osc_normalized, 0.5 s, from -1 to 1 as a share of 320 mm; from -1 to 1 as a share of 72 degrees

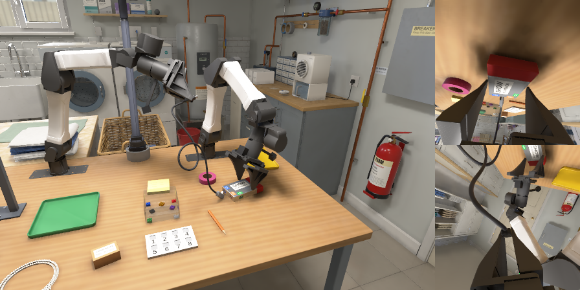R 284 192 321, 46 83 -33, -80 21 -57, 15. L 357 373 34, 15 -46 -87, 95 30 1, 75. Camera 1089 74 523, -88 23 -41, 25 97 1

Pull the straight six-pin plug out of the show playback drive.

[-0.001, 0.001, 0.000, 0.000, 0.000, 0.000, 0.87, -0.003, -0.015, 0.008, 0.223, 0.066, 0.003, -1.00]
